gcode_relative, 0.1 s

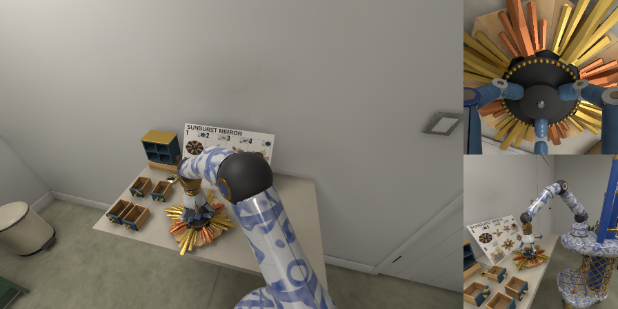R 468 312 41, -1 -1 -100, 19 98 -1, 46, tips 0 -32 135, 27 16 134, -26 15 134. Base. Camera 26 155 716, 78 4 -63, 5 -100 0

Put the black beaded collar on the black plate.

G91 G1 X0.1 Y0.0 Z-0.8 A0.0 B0.0 C0.0 S31.1
